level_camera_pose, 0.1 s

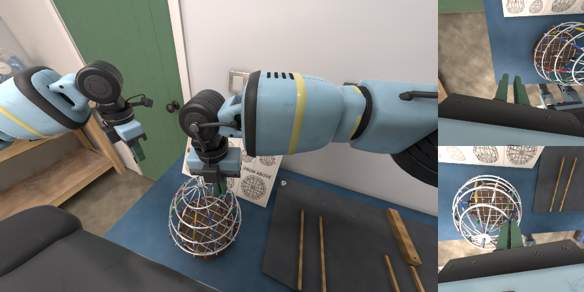R 6 327 217, 15 99 -6, 97 -15 -19, 4. L -239 301 315, 0 100 0, 75 0 -66, 13. Base. Head 18 40. Camera 584, 0 64 77, 100 0 0
R501582304515599494597485481004 L440575329500600500575500434013 B500500500 E500500

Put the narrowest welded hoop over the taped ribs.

R501582304515599494597484481019 L440575329500600500575500434036
